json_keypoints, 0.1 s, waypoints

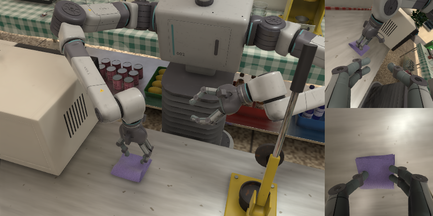R 592 -100 827, 0 1 -100, 5 100 1, 45, tips 0 -32 145, 12 30 146, -12 30 146. L 483 72 992, 11 -84 -52, -78 -40 48, 38, tips 0 28 145, 12 -27 146, -12 -27 146. Camera 1176 183 1602, -72 -23 -66, -31 95 0
{"right": {"points": [591.9, -101.0, 946.8, 590.6, -132.4, 826.5, 593.5, -67.1, 827.2], "thumb": [0.0, -32.2, 145.4], "index": [11.5, 30.2, 146.4], "middle": [-11.5, 30.4, 146.3]}, "left": {"points": [470.7, 173.1, 1054.8, 460.7, 60.2, 1005.7, 506.0, 83.2, 977.9], "thumb": [0.0, 28.2, 145.4], "index": [11.5, -26.8, 146.3], "middle": [-11.5, -26.8, 146.3]}}

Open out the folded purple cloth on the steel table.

{"right": {"points": [593.1, -104.8, 931.2, 591.1, -137.1, 810.8, 595.0, -70.1, 811.5], "thumb": [0.0, -33.1, 145.3], "index": [11.5, 31.0, 146.3], "middle": [-11.5, 31.5, 146.2]}, "left": {"points": [471.2, 173.2, 1055.4, 461.2, 60.7, 1005.4, 506.4, 84.2, 977.4], "thumb": [0.0, 28.5, 145.5], "index": [11.5, -26.7, 146.2], "middle": [-11.5, -26.7, 146.2]}}
